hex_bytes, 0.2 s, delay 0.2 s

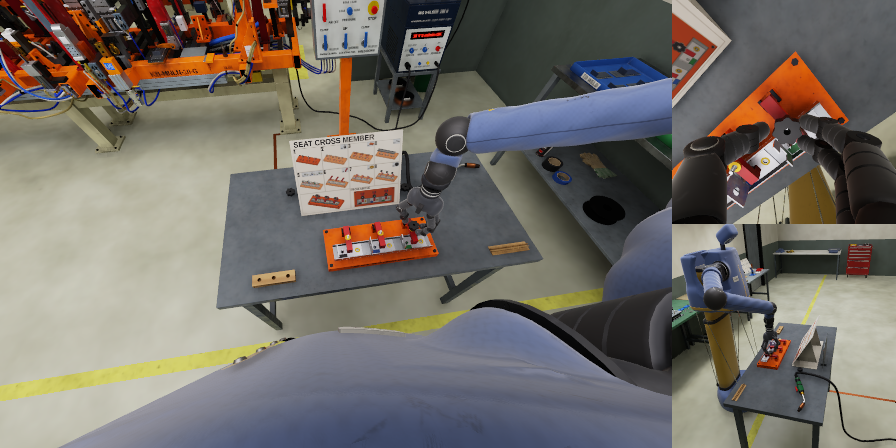R 274 736 456, 0 100 0, 80 0 -60, 37, tips 0 -31 177, 15 29 178, -15 29 178. Base. Head -8 58. Camera 843, 0 85 53, 100 0 0

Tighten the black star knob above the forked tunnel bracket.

7FA7FF7FC7FD7FC379C20800800800800800800800800800800800800800800
